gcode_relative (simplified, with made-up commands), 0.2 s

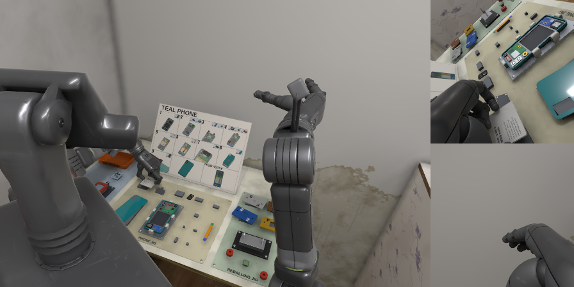R 458 31 591, 38 92 0, 92 -38 10, 96, tips 15 -12 123, 21 106 124, 4 106 125, -13 107 122, -28 104 102. L 393 543 30, 0 -1 -100, -40 92 -1, 30, tips 16 -16 108, 16 -78 108, 6 -44 66, -10 -42 59, -21 -41 54. Base. Camera -33 -291 814, 57 62 -54, 75 -66 5

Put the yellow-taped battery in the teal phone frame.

T2 G91 G1 X-16.3 Y-41.4 Z0.9 A-0.1 B-0.2 C1.3 S15.2
